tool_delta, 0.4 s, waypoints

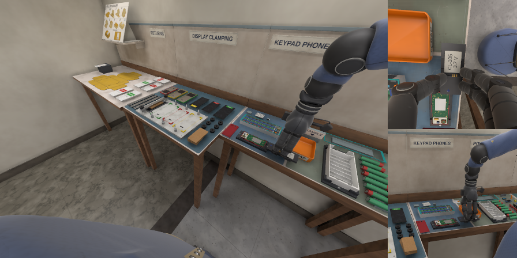R 362 408 360, -2 100 -1, -64 -3 -77, 23, tips 0 -22 176, 15 24 178, -15 24 178. Camera 470, 0 65 76, 100 0 0

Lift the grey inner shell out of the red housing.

R513502526501501500485t500539478i500467485m500467485
